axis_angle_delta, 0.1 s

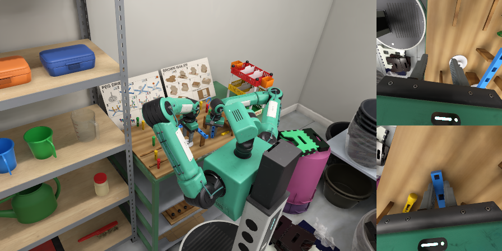R 429 -279 36, 1 0 -100, 81 59 1, 18. L 403 -13 162, 1 -2 -100, 98 -19 2, 46. Base. Camera -418 921 1166, 53 -60 -60, -71 -70 7

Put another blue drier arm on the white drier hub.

right position: 0.1 -0.2 -0.1; rotation: 0.02 0.04 -1.00 0.7; gripper: 0.0
left position: 0.0 0.0 0.0
base: 0.0 0.0 0.0
